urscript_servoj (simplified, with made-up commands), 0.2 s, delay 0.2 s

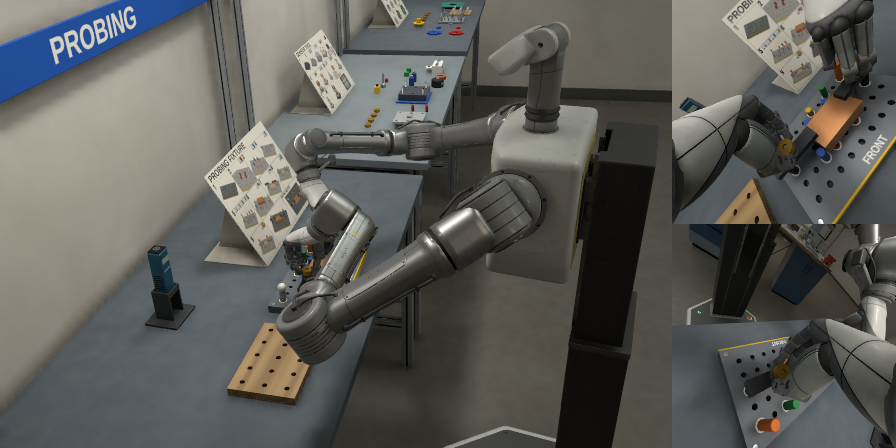R joints 57 36 -45 88 103 -99 -79, 596 -114 99, 0 1 -100, -75 67 0, 21, tips 15 31 134, 25 68 135, 7 69 135, -11 44 70. L joints 49 40 -64 126 26 -88 74, 568 64 98, 0 0 -100, -98 20 0, 20, tips 15 -32 134, 26 -68 135, 6 -68 135, -11 -43 69. Torso joints 742. Base. Camera -111 1297 1000, 38 -79 -48, -91 -41 -5
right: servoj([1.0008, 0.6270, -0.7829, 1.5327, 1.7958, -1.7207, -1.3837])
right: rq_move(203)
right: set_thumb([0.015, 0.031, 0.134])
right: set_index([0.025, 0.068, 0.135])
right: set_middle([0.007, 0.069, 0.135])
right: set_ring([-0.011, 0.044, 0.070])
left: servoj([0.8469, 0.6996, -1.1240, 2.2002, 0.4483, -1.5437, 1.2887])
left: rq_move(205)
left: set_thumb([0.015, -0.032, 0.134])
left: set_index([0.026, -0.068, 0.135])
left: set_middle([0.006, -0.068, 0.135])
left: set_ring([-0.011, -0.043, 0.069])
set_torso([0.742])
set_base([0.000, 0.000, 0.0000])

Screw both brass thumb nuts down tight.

right: servoj([0.8834, 0.7174, -0.7287, 1.7319, 1.6570, -1.4526, -0.9187])
right: rq_move(245)
right: set_thumb([0.016, 0.045, 0.130])
right: set_index([0.024, 0.063, 0.134])
right: set_middle([0.007, 0.062, 0.133])
right: set_ring([-0.011, 0.044, 0.066])
left: servoj([0.8899, 0.8328, -1.1298, 2.1795, 0.6895, -1.1565, 0.8122])
left: rq_move(245)
left: set_thumb([0.016, -0.045, 0.130])
left: set_index([0.025, -0.062, 0.133])
left: set_middle([0.006, -0.063, 0.133])
left: set_ring([-0.011, -0.043, 0.064])
set_base([0.000, 0.000, 0.0003])
